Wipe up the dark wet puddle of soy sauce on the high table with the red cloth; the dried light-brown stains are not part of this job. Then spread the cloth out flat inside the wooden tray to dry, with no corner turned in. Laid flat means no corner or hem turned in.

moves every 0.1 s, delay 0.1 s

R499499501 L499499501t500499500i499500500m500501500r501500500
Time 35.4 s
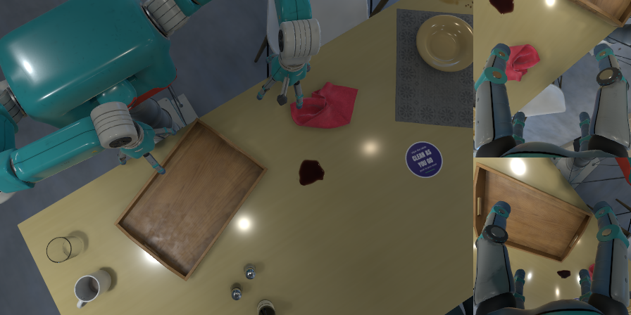C581 R444693285500600500585500553126t500427623i572500623m500572623r428500623e377653263 L532693328500600500415500447126t500573623i573500623m500427623r427500623e516654398

L501500501500497500500t500491500i491500500m500509500r509500500
L503501502499493500500t500488500i488500500m500512500r512500500
L506503502499489500500t500489500i489500500m500511500r511500500
L508505503499485500500t500492500i489500500m500511500r511500500
L509506503499482501500t500494500i490500500m500510500r510500500
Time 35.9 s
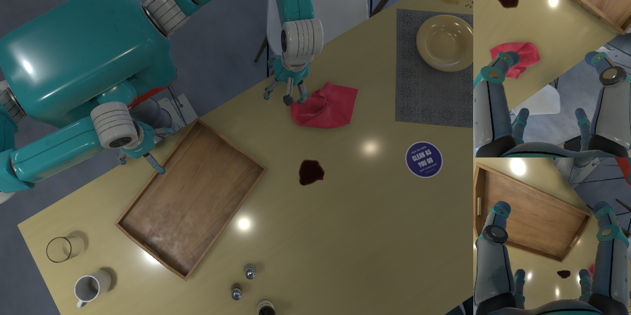C581 R444693285500600500585500553126t500427623i572500623m500572623r428500623e377653263 L534695329500600499425499434104t500559624i559500624m500441624r441500624e517655399

L509507503499481501500t500495500i496500500m500504500r504500500e505508503
L509506503499481500500t500495500i496500500m500504500r504500500
L509506503498482500500t500502500i494500500m500506500r506500500
L509506502498481500500t500491500i477500498m500523498r523500498
L509506503499481500500t500497500i499500500m500501500r501500500
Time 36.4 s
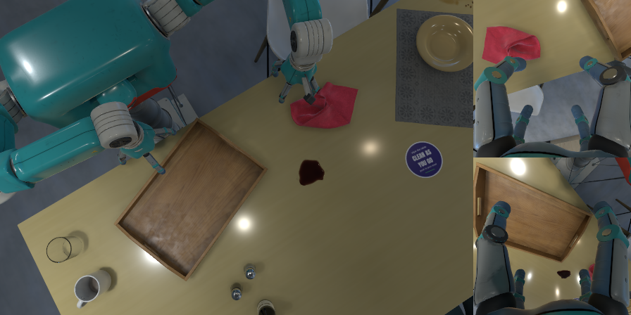C581 R444693285500600500585500553126t500427623i572500623m500572623r428500623e377653263 L540699330500600496453496412086t500553624i546500623m500454623r454500623e519659401

L510506503499482500500t500491499i493500499m500507499r507500499
L510506503499482500500t500501499i510500500m500490500r490500500
L509506503499482500500
L508507502498482501500
L509507503498481501500t500502500
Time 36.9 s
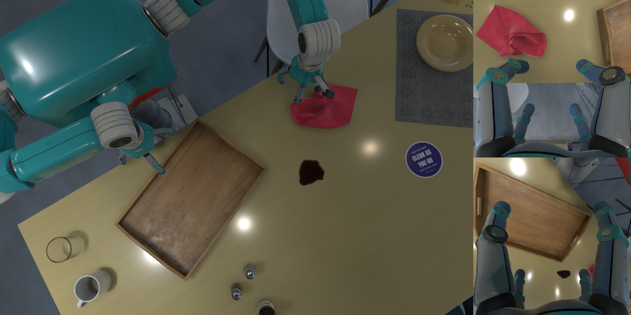C581 R444693285500600500585500553126t500427623i572500623m500572623r428500623e377653263 L545703331501600494485494401086t500550623i549500623m500451623r451500623e520661402

L509507503499481500500
L509507503499482500500e504508502
L509508503499482500500e505510502
L510508503499481500500
L509508502498482500500
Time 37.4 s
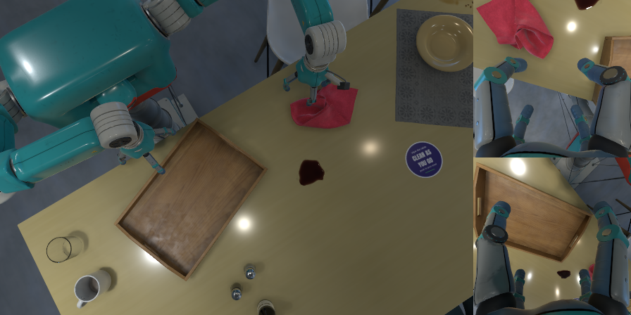C581 R444693285500600500585500553126t500427623i572500623m500572623r428500623e377653263 L550708332503600493521492402088t500551623i550500623m500450623r450500623e521664403

L509508502498482500500
L509509503499481501500
L509509503499482501500
L509510503499482500500
L509510503499482500500
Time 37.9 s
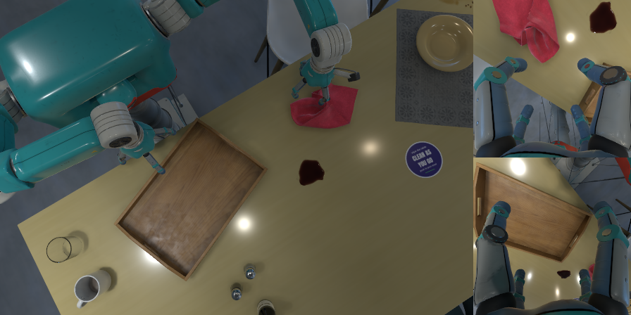C581 R444693285500600500585500553126t500427623i572500623m500572623r428500623e377653263 L556714333504600491553490416088t500551623i550500623m500450623r450500623e522666404

L509510503499482500500
L509510503499481500500
L509510502498481500500
L509511502498482501500
L509512503499482501500
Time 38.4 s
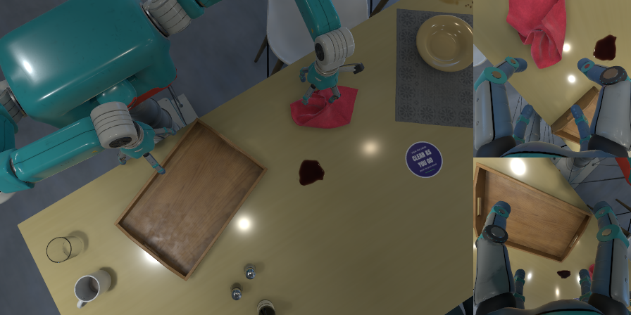C581 R444693285500600500585500553126t500427623i572500623m500572623r428500623e377653263 L561720334507599491579489439088t500551623i550500623m500450623r450500623e523668403

L509512503499482500500
L509512502499482500500e503508500
L509512503499482500500
L509513503499481500500
R500498501 L509512502498481500500
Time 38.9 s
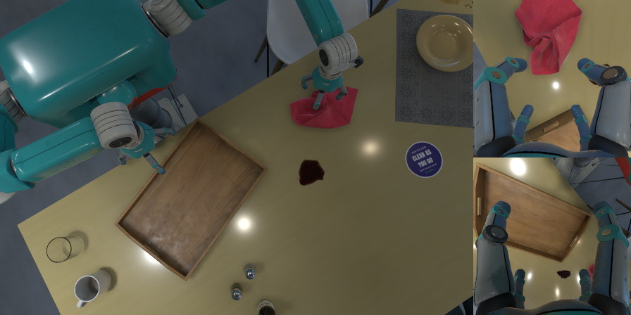C581 R444693285500600500585500553126t500427623i572500623m500572623r428500623e377654263 L566728336509599492595489470088t500551623i550500623m500450623r450500623e524670403

L509512502498482500500
L509512503499482500500
L509513503499482501500
L509513502499482501500
L509512502499481500500
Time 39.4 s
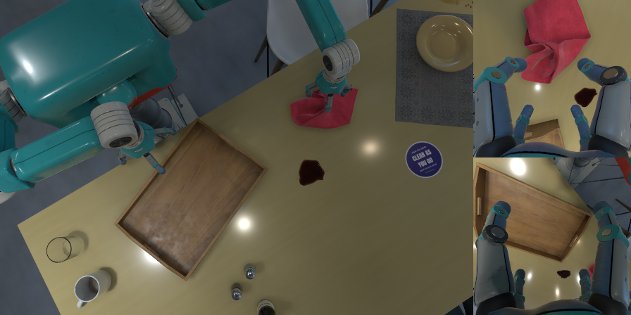C581 R444693285500600500585500553126t500427623i572500623m500572623r428500623e377654263 L572735337511599493599489504088t500551623i550500623m500450623r450500623e526672400

L509512503499481500500
L509512503498482500500
L508511503499484500500
L506509502499487500500
L504505501499492500500
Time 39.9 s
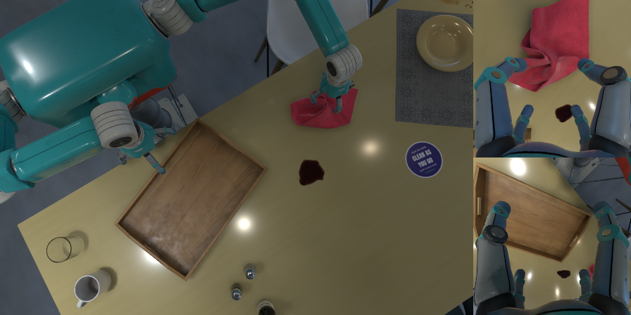C581 R444693285500600500585500553126t500427623i572500623m500572623r428500623e377654263 L576742338513599495593490535088t500551623i550500623m500450623r450500623e527674398

hold
hold
hold
hold
hold
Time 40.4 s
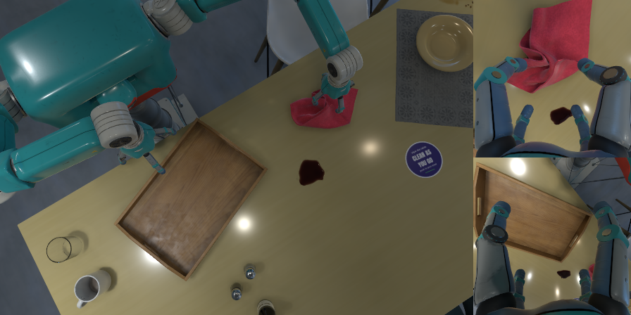C581 R444693285500600500585500553126t500427623i572500623m500572623r428500623e377654263 L577743338513599494592490538088t500551623i550500623m500450623r450500623e527674397

L499497501
hold
L499498501
hold
hold
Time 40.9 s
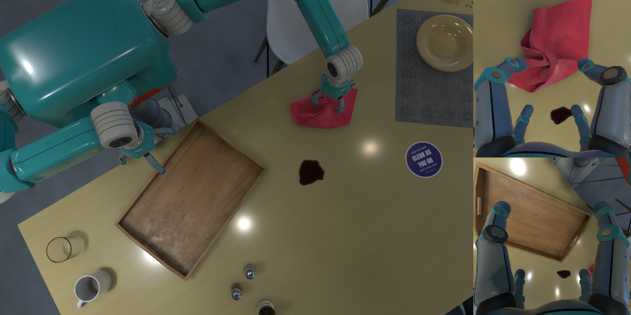C581 R444693285500600500585500553126t500427623i572500623m500572623r428500623e377654263 L577742338513599494592490538088t500551623i550500623m500450623r450500623e527674398

L501505501t500498500i499500500m500501500r501500500
L502513500
L503520500t500499500
L504524499
L503525499500499500500
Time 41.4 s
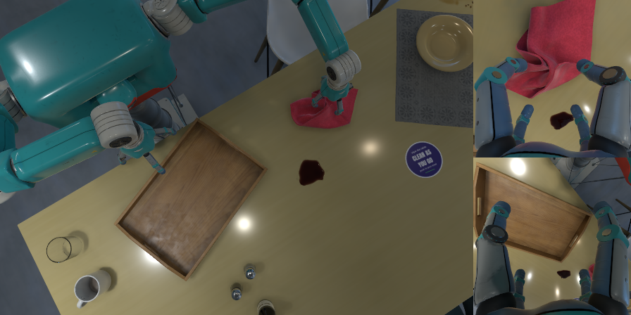C581 R444693285500600500585500553126t500427623i572500623m500572623r428500623e377654263 L578751337513599495592490537086t500549623i550500623m500450623r450500623e528676395

L502523500
L501521500
L501519500
L501518500
L500517501
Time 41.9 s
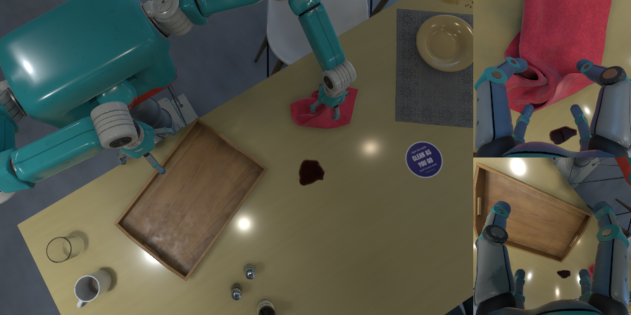C581 R444693285500600500585500553126t500427623i572500623m500572623r428500623e377654263 L579763337513599495592490538086t500549623i550500623m500450623r450500623e530680391

L499514501
L500510501
L500504500
hold
hold
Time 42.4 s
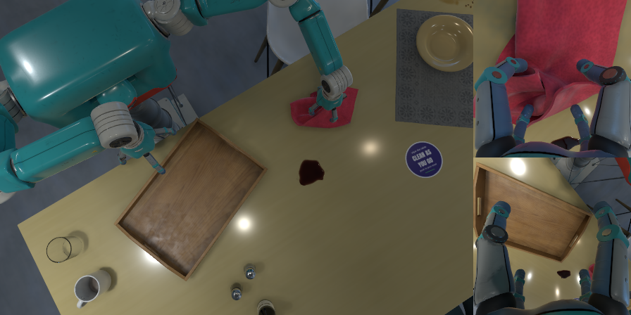C581 R444693285500600500585500553126t500427623i572500623m500572623r428500623e377654263 L579768337513599495592490538086t500549623i550500623m500450623r450500623e531682390

hold
L499500501
L499502501
L500504501
L500505501
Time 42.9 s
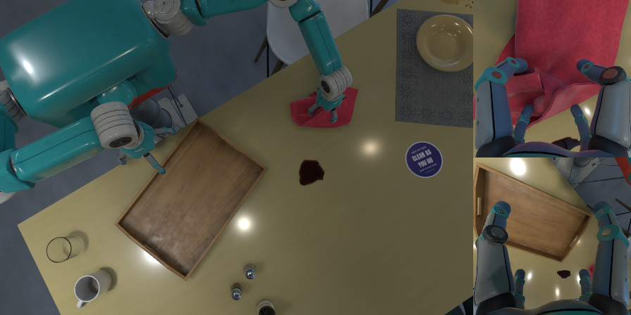C581 R444693285500600500585500553126t500427623i572500623m500572623r428500623e377654263 L579769337513599495592490538086t500549623i550500623m500450623r450500623e531682390

L499505501
L499505501
L499505501
L500505500
L500498501
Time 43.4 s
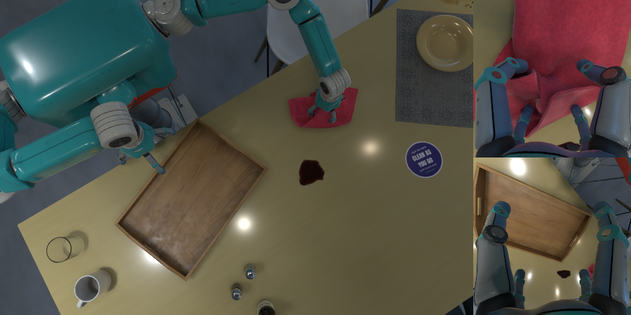C581 R443693285500600500585500553126t500427623i572500623m500572623r428500623e377653263 L579771337513599495592490538086t500549623i549500622m500451623r450500623e531684389

hold
hold
hold
hold
Li501500501
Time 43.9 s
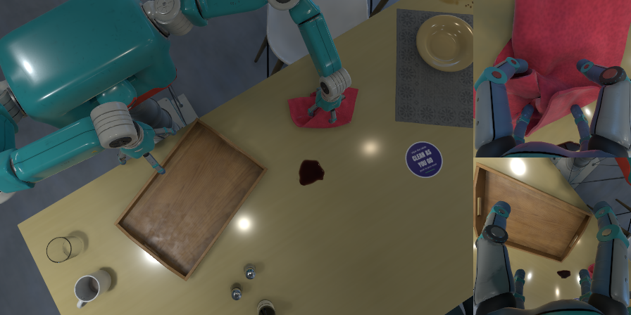C581 R444693285500600500585500553126t500427623i572500623m500572623r428500623e377654263 L579771337513599495592490538085t500549623i549500623m500451623r450500623e531683389

hold
L500500500t500496500i495500500m500505500r505500500
L500501500t500495500
Lm500505500r505500500
Lt500495500i495500500m500505500r505500500
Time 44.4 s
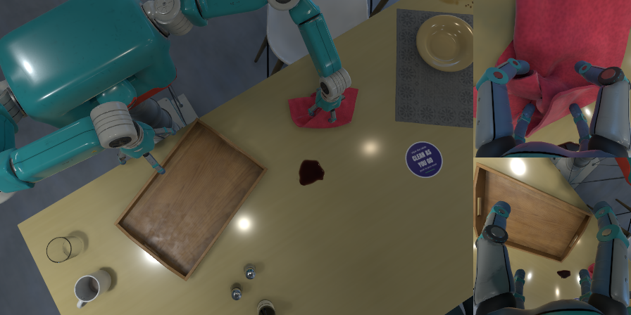C581 R444693285500600500585500553126t500427623i572500623m500572623r428500623e377654263 L579771337513599495592490538077t500545623i546500623m500455623r455500623e531683389

Lt500495500i495500500m500505500r505500500
Lt500495500i495500500m500505500r505500500
Lt500495500i495500500m500505500r505500500
Lt500495500i495500501m500505500r505500500
Lt500495500i495500501m500505500r505500500
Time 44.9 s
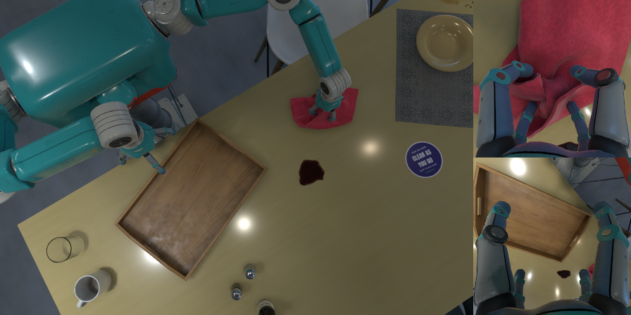C581 R444693285500600500585500553126t500427623i572500623m500572623r428500623e377654263 L579771337513599495592490538063t500538623i540500623m500461623r461500623e531683389

Lt500495500i496500501m500505500r505500500
Lt500495500i495500500m500505500r505500500
Lt500495500i495500500m500505500r505500500
Lt500496500i495500500m500505500r505500500
Lt500496500i495500500m500505500r505500500
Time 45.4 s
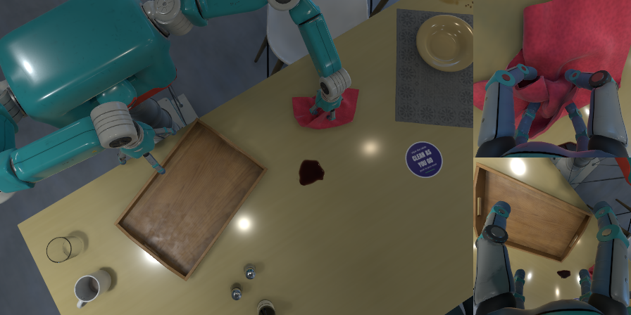C581 R444693285500600500585500553126t500427623i572500623m500572623r428500623e377654263 L579771337513599495592490538049t500530623i534500623m500467623r468500623e531683389

Lt500496500i496500500m500505500r505500500
Lt500496500i496500500m500505500r505500500
Lt500496500i496500500m500505500r505500500
Lt500496500i496500500m500506500r505500500
Lt500496501i496500501m500506500r506500500
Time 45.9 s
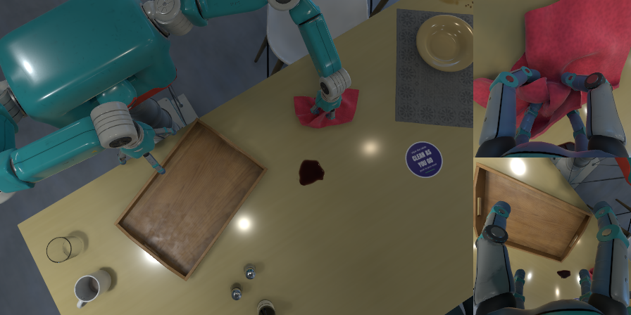C581 R444693285500600500585500553126t500427623i572500623m500572623r428500623e377654263 L579771337513599495592490538037t500524623i529500623m500473624r474500623e531683389

Lt500496500i496500500m500506499r506500499
Lt500495500i495500500m500507499r506500499
Lt500494500i494500500r506500500
Lt500495500m500506500r506500500
Lt500494499i494500499m500506499r506500499
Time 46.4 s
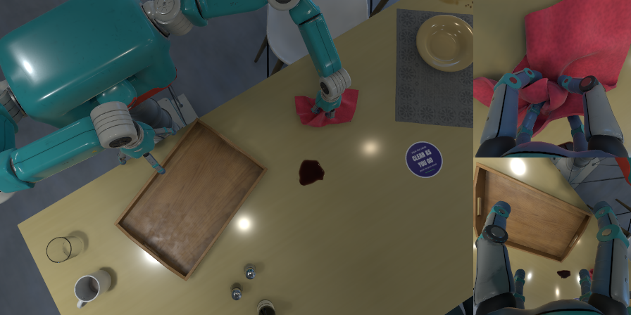C581 R444693285500600500585500553126t500427623i572500623m500572623r428500623e377654263 L579771337513599495592490538027t500518624i527500624m500478624r479500624e531683389

Lt500493499i493500499m500507499r508500499
Lt500493499i493500499m500508499r508500499
Lt500496499i497500499m500504498r504500498
Lt500486493i480500492m500521490r521500490
L500501501t500476485i466500480m500535478r535500477
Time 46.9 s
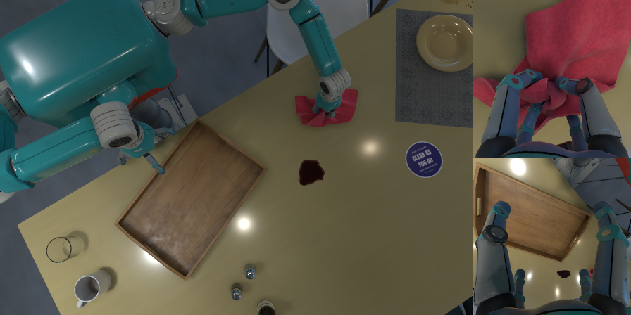C581 R444693285500600500585500553126t500427623i572500623m500572623r428500623e377654263 L579771337513599495592490538021t500515624i523500624m500481624r482500624e531683389

Lt500470478i459500471m500541468r541500467
Lt500473479i464500473m500537470r537500469
Lt500474480r536500470
Li466500474m500535471r536500471
hold
